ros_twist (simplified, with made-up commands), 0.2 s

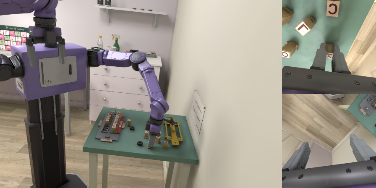R 391 -163 452, 0 0 -100, 0 100 0, 94. L 591 252 30, -6 -6 -100, 71 -71 0, 18. Base. Camera 1153 -476 666, -63 68 -38, 71 70 10

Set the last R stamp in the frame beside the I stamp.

right_twist: {linear: {x: 0.000, y: 0.000, z: 0.000}, angular: {x: 0.00, y: 0.00, z: 0.00}}
right_gripper: {position: 0.094}
left_twist: {linear: {x: -0.005, y: 0.003, z: 0.140}, angular: {x: 0.00, y: 0.00, z: -0.04}}
left_gripper: {position: 0.000}
cmd_vel: {linear: {x: 0.000, y: 0.000}, angular: {z: 0.00}}
